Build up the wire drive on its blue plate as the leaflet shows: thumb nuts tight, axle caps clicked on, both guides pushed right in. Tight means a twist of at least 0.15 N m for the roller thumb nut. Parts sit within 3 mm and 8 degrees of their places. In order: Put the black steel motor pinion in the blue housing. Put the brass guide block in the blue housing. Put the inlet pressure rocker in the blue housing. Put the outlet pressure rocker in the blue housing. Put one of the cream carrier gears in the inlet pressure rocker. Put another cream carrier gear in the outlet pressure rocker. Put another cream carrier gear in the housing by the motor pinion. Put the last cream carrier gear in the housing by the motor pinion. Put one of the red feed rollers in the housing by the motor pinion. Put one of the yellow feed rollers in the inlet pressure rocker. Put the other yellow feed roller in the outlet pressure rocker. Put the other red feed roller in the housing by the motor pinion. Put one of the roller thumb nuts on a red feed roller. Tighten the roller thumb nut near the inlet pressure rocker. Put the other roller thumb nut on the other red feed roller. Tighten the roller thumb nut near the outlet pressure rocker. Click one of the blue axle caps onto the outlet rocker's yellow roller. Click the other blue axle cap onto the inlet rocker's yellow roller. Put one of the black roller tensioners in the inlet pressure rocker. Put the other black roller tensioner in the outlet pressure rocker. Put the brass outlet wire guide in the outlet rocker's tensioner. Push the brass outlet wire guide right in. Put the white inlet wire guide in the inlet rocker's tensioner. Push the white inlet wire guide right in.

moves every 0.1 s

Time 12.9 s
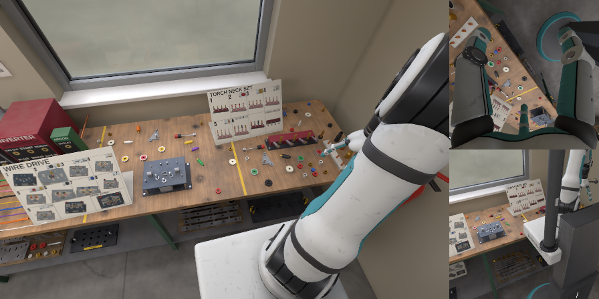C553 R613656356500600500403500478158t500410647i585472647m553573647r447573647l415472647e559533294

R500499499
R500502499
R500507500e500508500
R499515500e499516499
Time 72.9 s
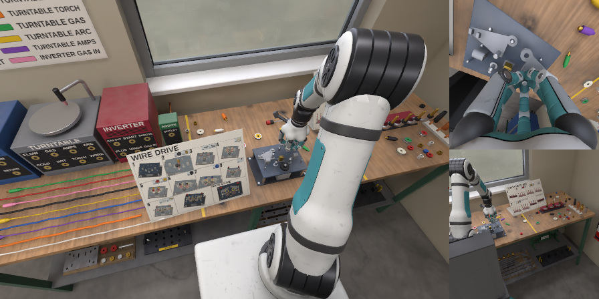C553 R570675390502600504598499482003t500491646i510498647m506508646r495508646l491497646e551541317

R500511499498501500500
R500513500
R500510500
R500506498
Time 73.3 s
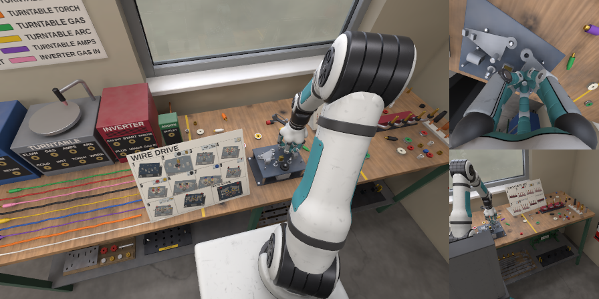C553 R570680390502600502598498481003t500491646i510498647m506508646r495508646l491497646e552543320

R500501498
hold
hold
hold
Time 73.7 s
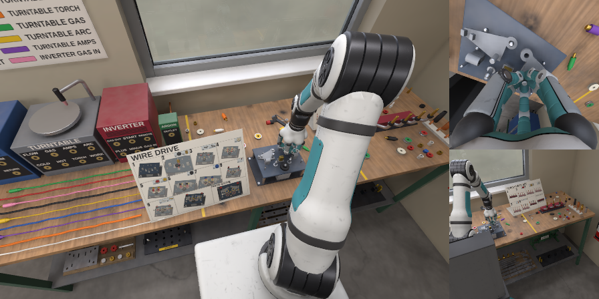C553 R570681390502600502598498481003t500491646i510498647m506508646r495508646l491497646e552544321

R500499500499501501500
R500500500
R501501499
R501501499499500500500
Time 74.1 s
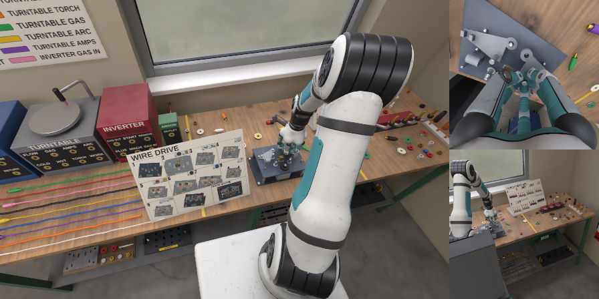C553 R570681390501600501598499480003t500491646i510498647m506508646r495508646l491497646e552544321

R500502499
R500503500
R500503499
R501503499
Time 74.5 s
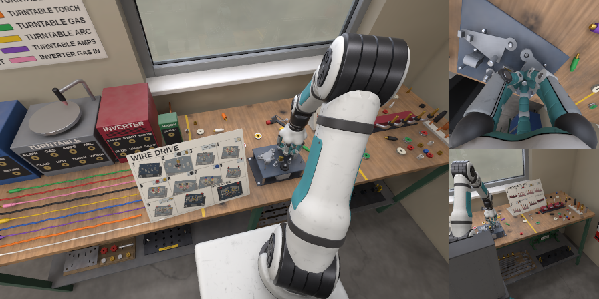C553 R570683390501600500598499480003t500491646i510498647m506508646r495508646l491497646e552545323

R501504499
R500504499t500519487i473507479m485477479r515478480l526509479
R500502499t500507496i490503494m495491494r506492494l510503494
Rt500499500i500501500m501500500r500501500l500499500
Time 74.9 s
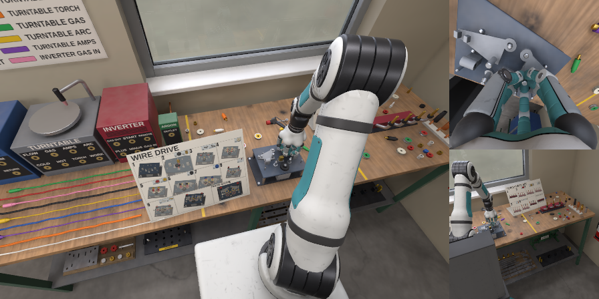C553 R570685390501600500598499480005t500490646i510497647m507509646r494509646l491497646e552546324

Ri501500500
Rm500500499r500500499l500500499
Rt500500499i500500499m500500499r500500499l500500499
Rt500498499i502500499m501502499r498502499l497499499
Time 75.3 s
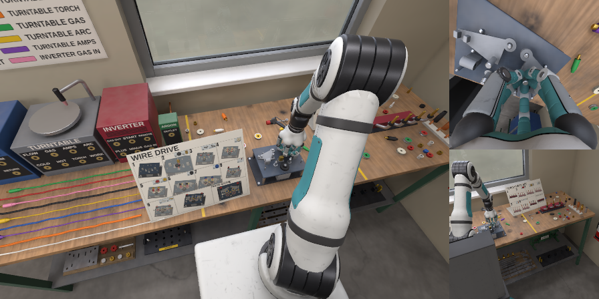C553 R570685390501600500598499480009t500488646i513497647m508511647r493510646l489496646e553546324

Rt500496499i503499498m501503499r497503499l496499499
Rt500496500i503499499r498502500l497499500
Rm501501500l497499501
hold
Rr500500501
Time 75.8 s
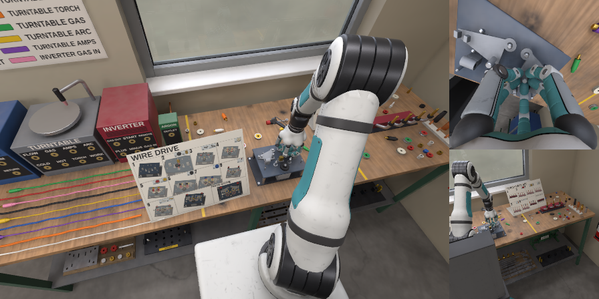C553 R570685390501600500598499480016t500484646i516496646m509513646r491513647l485495646e552546324

Rm500500501
hold
Ri500499500
R500497499
R500487499
R498477500t500498500i502499500m501502500r498502500l498499500
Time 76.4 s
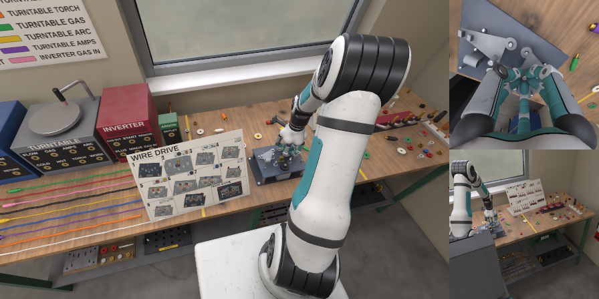C553 R570681390501600500598499480016t500484646i516495646m509513647r491513647l485495646e552545322

R485475507500501500500t500494500i505498500m503504500r496505500l495498500
R470481514500502501500t500491500i508497500m505507500r494507500l492497500
R460492519500502501500t500489500i510497500m507509500r494509500l489497500
R457500521500503500500t500490500i510497500m507509500r494508500l490497500
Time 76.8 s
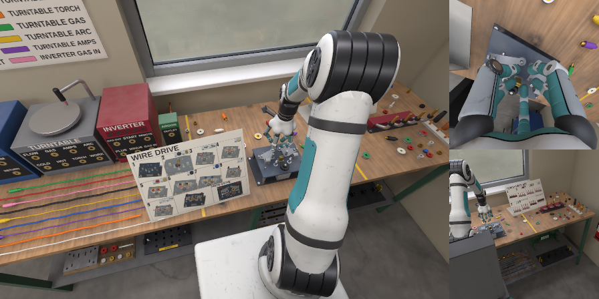C553 R556675397501600500597499477036t500473646i524492646m515521646r485520646l476492646e547543321

R455505522500503500500r496506500
R455506522
R456507521501502501500m501501500
R456507521501503501500
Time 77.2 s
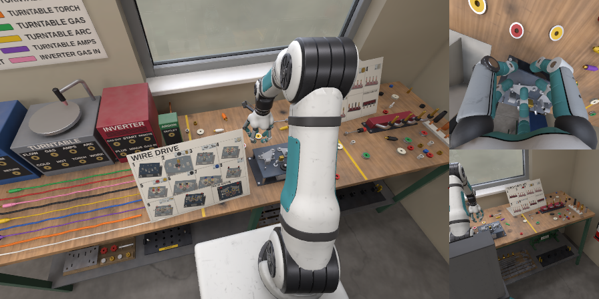C553 R536678407501600500596499474046t500469646i529490646m518525647r482525646l471491646e539548328

R456507521500503501500
R455507522500503501500
R455507522
R456507521501502500500
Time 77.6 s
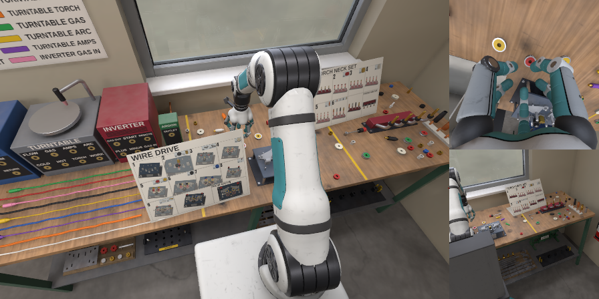C553 R516682417501600500595499470046t500469646i529490646m518525647r482525646l471491646e530556336

R456507521501503500500
R456507521501503501500
R456507522500502501500
R456507522500502501500
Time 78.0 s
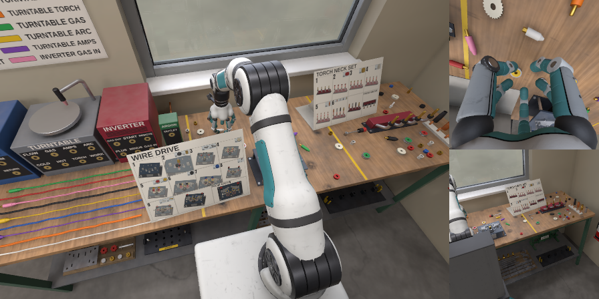C553 R496685427501600500594499466046t500469646i529490646m518525647r482525646l471491646e521567343

R456508522501503501500
R457508521
R458510520500502500500
R462513519500503500500
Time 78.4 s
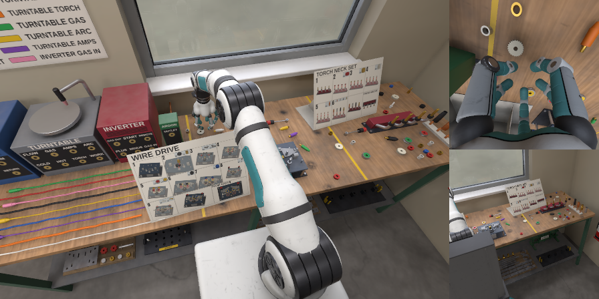C553 R477690437501600499593499462046t500469646i529490646m518525647r482525646l471491646e511584349

R472515514501502501500
R483513508501501501500
R493507503
hold
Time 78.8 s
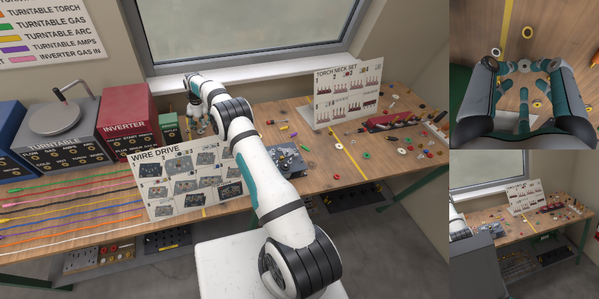C553 R470695440501600500592499461046t500469646i529490646m518525647r482525646l471491646e507598351

hold
hold
hold
R501499499
R501503500500503500500
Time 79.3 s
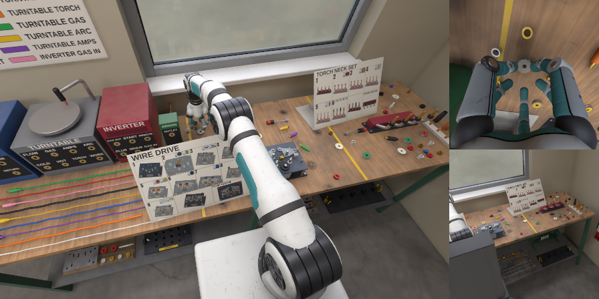C553 R470695441500600500592500460046t500469646i529490646m518525647r482525646l471491646e507598351

R501511500500508500500
R501517500500512501500
R501520499500514501500
R502519499500511500500
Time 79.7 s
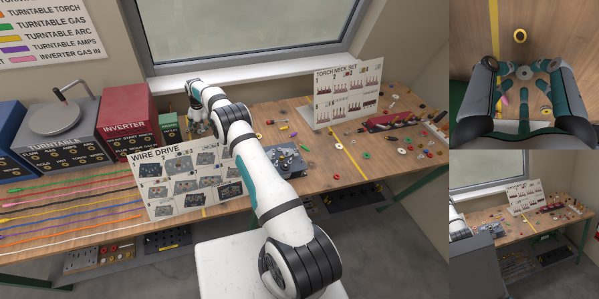C553 R470703441500600500583500444046t500469646i529490646m518525647r482525646l471491646e506603352

R501517499501505500500
R501511499
hold
hold
Rt500501500m499499500r501499500l501500500
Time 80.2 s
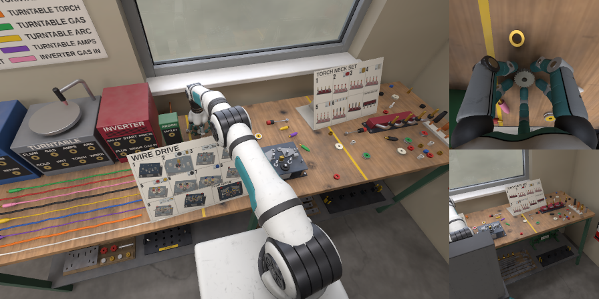C553 R470707441500600501582500443046t500469646i529490646m518525647r482525646l471491646e506607353

R501499499t500504500i496501500m497496500r503496500l504501500
hold
Rt500504500m497496500r503496500l504501500
Rt500504500i496501500m497496500r503496500l504502500
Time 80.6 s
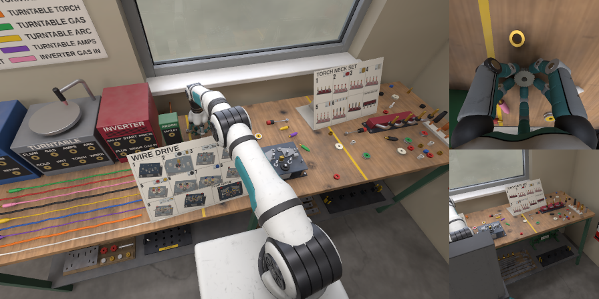C553 R470707441500600501582500443036t500473646i526491646m515521647r485521647l475492646e506607353

Rt500504500i496501500m497496500r503496500l504502500
Rt500499500i496501500m500499500r500499500l504502500
Rt500501500i499501500m498498499r501498499l501500500
Rt500506497i493503496m494492495r506492495l508502496
Rt500511495i486505493m490487492r510487492l514504492
